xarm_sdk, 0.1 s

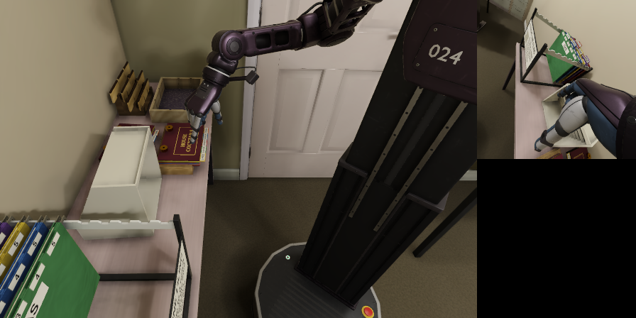R 170 -411 1032, 0 0 -100, 100 -4 0, 59, tips 13 -10 103, 13 86 105, 5 37 62, -8 34 55, -18 32 50. Base. Camera 551 -32 1466, -57 -42 -70, -61 79 3
arm.set_servo_cartesian([170.4, -411.2, 1032.5, 179.8, 0.0, 87.9])
arm.set_gripper_position(621)
arm.move_thumb(12.6, -10.5, 103.2)
arm.move_index(12.9, 85.5, 105.0)
arm.move_middle(5.3, 36.5, 62.4)
arm.move_ring(-8.4, 33.7, 55.4)
arm.move_little(-18.0, 32.4, 49.6)
base.move(0.0, 0.0, 0.0)

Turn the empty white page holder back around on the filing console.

arm.set_servo_cartesian([172.0, -410.9, 1031.3, 179.8, 0.0, 87.9])
arm.set_gripper_position(623)
arm.move_thumb(12.7, -10.6, 103.4)
arm.move_index(12.8, 89.1, 103.5)
arm.move_middle(5.3, 36.5, 62.5)
arm.move_little(-17.8, 32.4, 49.6)
